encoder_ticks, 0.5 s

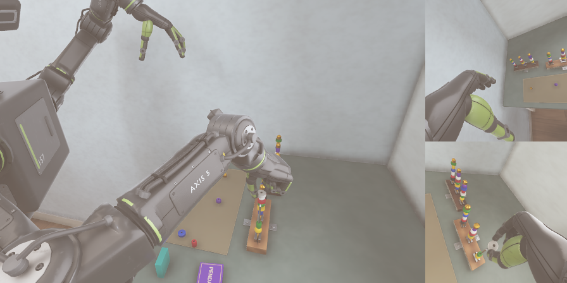R joints 85 50 -74 88 76 -65 32, 595 -225 178, -3 17 -98, 99 17 0, 8, tips 14 30 125, 15 63 125, 6 44 70, -10 41 62, -22 39 56. L joints 137 39 -89 101 -81 96 -118, 425 141 438, 0 0 -100, -100 0 0, 96, tips 15 12 123, 21 -106 124, 4 -106 125, -13 -107 122, -28 -104 102. Torso joints 370. Base. Camera 393 -632 544, 19 86 -47, 97 -24 -4
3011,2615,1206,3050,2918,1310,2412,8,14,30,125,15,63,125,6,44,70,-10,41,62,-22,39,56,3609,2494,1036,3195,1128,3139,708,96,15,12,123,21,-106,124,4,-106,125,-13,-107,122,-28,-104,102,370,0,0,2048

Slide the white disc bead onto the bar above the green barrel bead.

2997,2596,1199,3019,2924,1302,2401,0,14,34,124,16,61,124,6,44,69,-10,41,62,-21,39,56,3609,2494,1036,3194,1128,3139,707,96,15,12,123,21,-106,124,4,-106,125,-13,-107,122,-28,-104,102,370,0,0,2048
